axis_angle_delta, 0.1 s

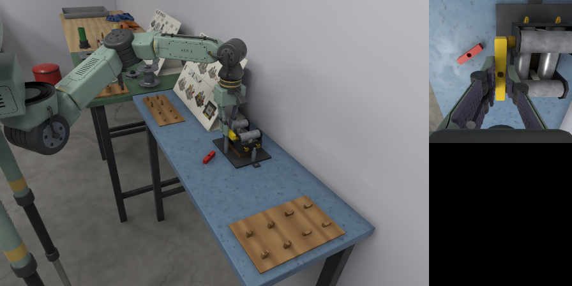R 751 -77 107, 0 -1 -100, 100 -3 0, 13. Base. Camera 315 -775 603, 40 72 -56, 88 -47 3

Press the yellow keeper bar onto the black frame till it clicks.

position: 0.0 0.0 -0.9; rotation: -0.94 -0.31 0.17 0.1; gripper: 0.6
base: 0.0 0.0 0.0
